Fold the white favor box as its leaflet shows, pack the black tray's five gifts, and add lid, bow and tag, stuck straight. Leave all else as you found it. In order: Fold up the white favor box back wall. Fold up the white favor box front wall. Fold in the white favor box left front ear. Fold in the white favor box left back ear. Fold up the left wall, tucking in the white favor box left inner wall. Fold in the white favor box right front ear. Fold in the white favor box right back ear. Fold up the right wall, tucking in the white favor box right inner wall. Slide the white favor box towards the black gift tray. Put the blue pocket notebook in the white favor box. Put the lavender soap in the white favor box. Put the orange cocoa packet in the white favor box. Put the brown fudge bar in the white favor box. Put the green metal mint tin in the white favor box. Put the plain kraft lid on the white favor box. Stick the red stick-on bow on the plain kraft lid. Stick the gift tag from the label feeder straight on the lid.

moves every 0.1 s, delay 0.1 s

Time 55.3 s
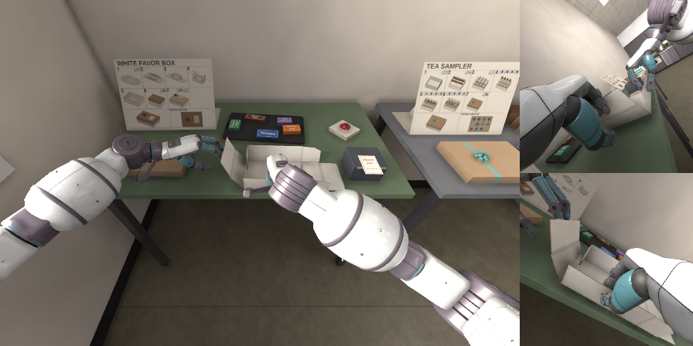C547 R512637368498597526500474597000t521550652i529566655m506566653e611626275 L460631386561576522429565475044t521473653i530411655m506407654e364604268 E500547

R499505508484500499500 L517493503500508500500t500503500i500497500m500498500e511498518
R499501508484500499500 L518494504500508500500i500498500e513498520
R499501506489500499500 L515496503499507500500e512499517
R499501503494500500500 L512498502499505500500m500500501e510499513
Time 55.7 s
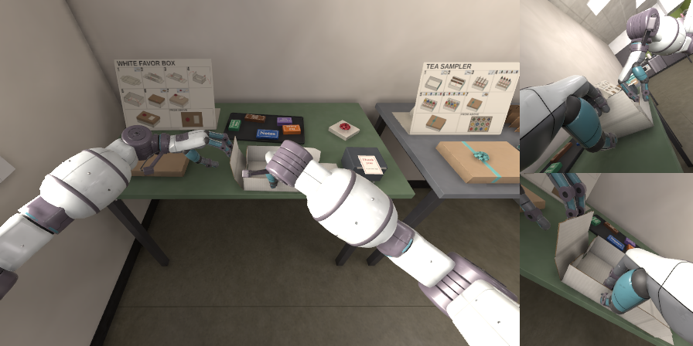C547 R512639370500600505499495600000t521550652i529566654m506566653e606623283 L467627387564576515426566483050t521476653i530407655m506405654e368604275 E500547

L510499501500504501500m500501501
L509498502500504501500
L509499502500504500500m500502500
L510499502500503500500
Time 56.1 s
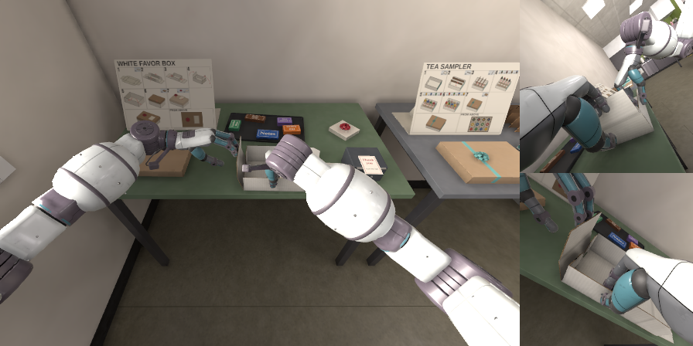C547 R512639370499600502500498600000t521550652i529565654m506566653e605623285 L472627388564576510425565488050t521477653i530407655m506406655e372604280 E500547

L514501502500503501500m500501499
L519502502500504501500t500501500i500499500m500499499
L522505502500504502500t500502500i500498500
L523509502500503503500t500498500i500502500m500502500e512498514
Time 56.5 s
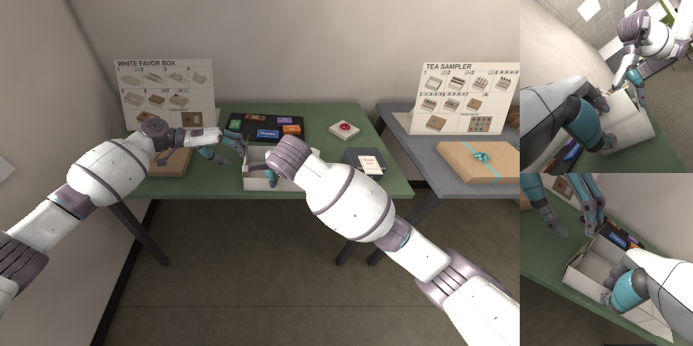C547 R512639370499600502500498600000t521550652i529565654m506566653e605623285 L479628388564576507424564492050t521477653i530407655m506407654e377605285 E500547

L521513502499503508500t501496500m500501500
L518516501499502513500t501488498i500507499m500503499
L513515501499501516500t502481496i500512498m500506499
L508513501499500516500t500502500i500499500m500501500
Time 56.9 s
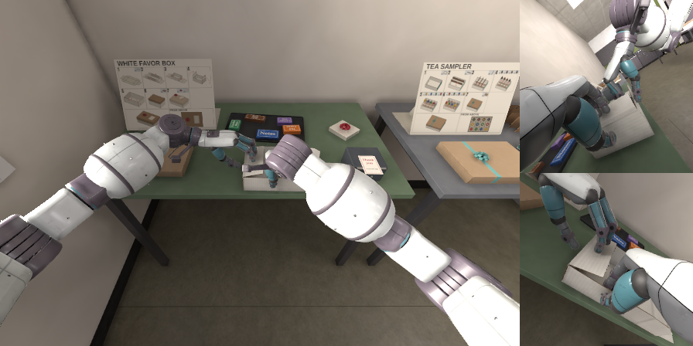C547 R512639370499600502500498600000t521550652i529565654m506566653e605623285 L487633389553585503416553494039t522470652i530411654m506409654e381602291 E500547

L504511501500500513500
L501509500500500508500i500494501m500498502
L500505500499500504500i499497501
hold
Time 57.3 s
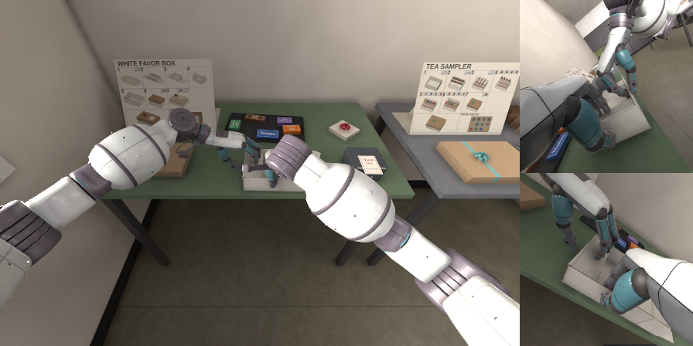C547 R511639370499600502500498600000t521550652i529565654m506566653e605623285 L488636389540592503408540495045t521474653i530409655m506408654e382596296 E500547

Li500501500
hold
Rt504525490i500482492m500492496 Lm500503500
Rt503515495i501494497m500498498
Rt501484504i501533502m498527503 Lm500504500
